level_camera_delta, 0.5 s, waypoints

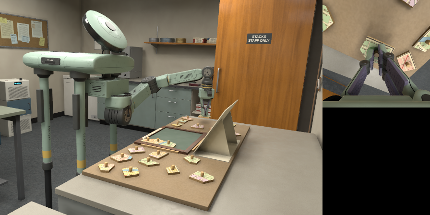R 281 328 1540, 0 100 0, -100 0 -8, 8. Base. Camera 403, 1 20 98, 100 -4 0

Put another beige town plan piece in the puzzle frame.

R432487309500435500492
